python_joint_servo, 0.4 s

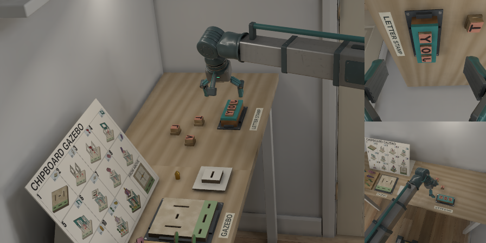R joints 17 91 124 109 -21 -85 74, 711 -286 934, -1 -38 -93, 100 -1 0, 96. Torso joints 638. Base. Camera 308 1369 1805, 28 -83 -49, -96 -25 -11
arm.servo_j([0.294, 1.595, 0.124, 0.109, -0.372, -1.490, 1.294])
arm.gripper.move(0.096)
torso.move(0.638)
base.move(0.000, 0.000, 0.000)

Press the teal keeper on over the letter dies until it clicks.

finish()
